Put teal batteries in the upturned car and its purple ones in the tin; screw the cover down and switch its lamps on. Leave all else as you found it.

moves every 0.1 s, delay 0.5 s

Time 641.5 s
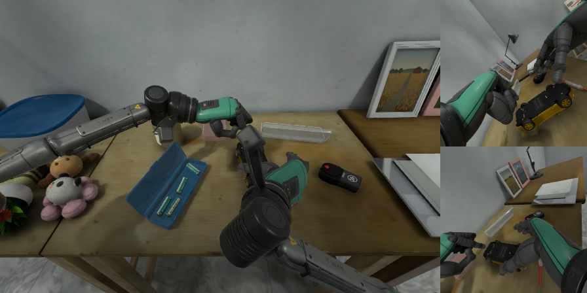C542 R523575322482553583598500521096t515491624i521602625m504603625r488604622l472602603e576590251 L514576344559581504419559495000t521456580i517452625m506456574r490460566l478461560e408550285 E505525

R497530515500502500500e481520476
R497527514501502500500e481518476
R498523510e483514479
R498518507e486510483
R499515505e492506489
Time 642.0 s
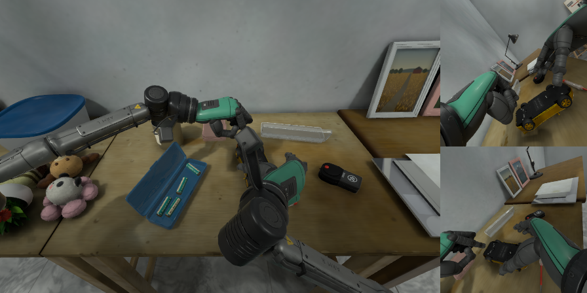C542 R523578323483554583598500520096t515491624i521602625m504603625r488604622l472602603e575591250 L514576344559581504419559495000t521456580i517452625m506456574r490460566l478461560e408550285 E505525

R500514505e497503494
R500509503e499500498
hold
hold
hold
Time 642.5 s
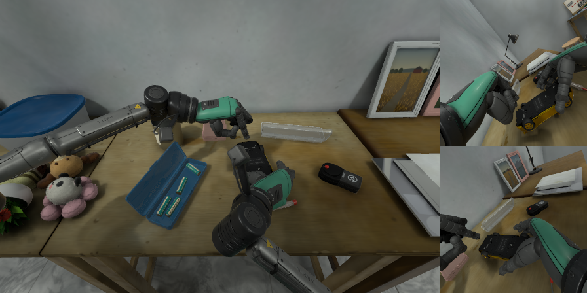C542 R521590329485553583598500518096t515491624i521602625m504603625r488604622l472602603e566599239 L514576344559581504419559495000t521456580i517452625m506456574r490460566l478461560e408550285 E505525

R500499500
R500499499500501500500t500506501i500497500m500495500r500495500l500498501
R500497497t500512501i500491500m500489500r500489500l500494503
R500497496t500511500m500488500r500489500l500494503
Rt500509500i501494499m500488500r500489500l500495502
Rt500508499i501493499m500488500r500488500l501494503
Rt500498500i500490500m500490500r500501500l501490503
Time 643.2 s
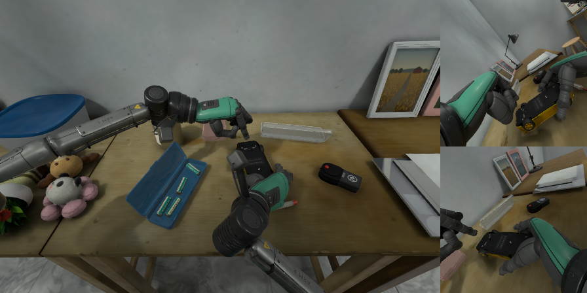C542 R521593330485553583598500518096t515491624i521602625m504603625r488604622l472602603e566600238 L514576344559581504419559495000t521456580i517452625m506456574r490460566l478461560e408550285 E505525

Ri500490500m500502500l500489502
Rt500510500i499500500m500500499r500499500l500494501
Rt500523499i500499500m500498499r500498500
Rt501527498i500494500m500493499r500497500l500501500
Rt500520499i500491500m500491499r500496500
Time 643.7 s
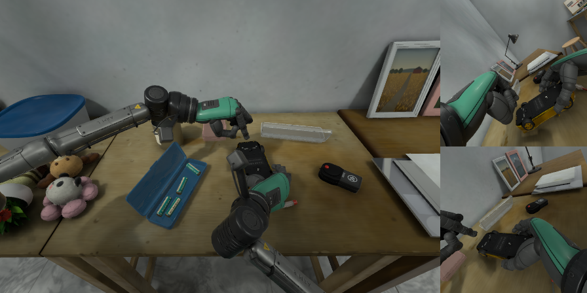C542 R521592329486553584599500517069t515504625i521590626m504587626r487589622l472594607e565600237 L514576344559581504419559495000t521456580i517452625m506456574r490460566l478461560e408550285 E505525

Rt500521498i499486499m500487499l500496500
Ri499487499
R500500500t500522497r501495500l500498500
Rm500489498
hold
